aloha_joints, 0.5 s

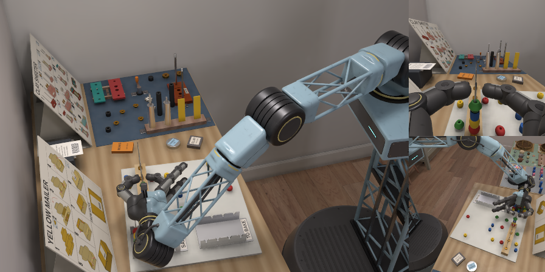R joints -29 84 -8 52 -66 102 -133, 845 87 141, 3 -100 -1, -100 -3 -1, 15, tips 0 -21 158, 30 122 159, 0 18 160, -30 125 157. Torso joints 584. Camera 841 1237 1228, -12 -76 -63, -99 16 0
[-0.498, 1.457, -0.135, 0.907, -1.152, 1.786, -2.323, 0.10, 0.000, -0.021, 0.158, 0.030, 0.122, 0.159, 0.000, 0.018, 0.160, -0.030, 0.125, 0.157, 0.584]

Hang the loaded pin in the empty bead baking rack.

[-0.497, 1.458, -0.135, 0.907, -1.152, 1.786, -2.323, 0.00, 0.000, -0.014, 0.158, 0.030, 0.125, 0.156, 0.000, 0.009, 0.160, -0.030, 0.125, 0.157, 0.584]
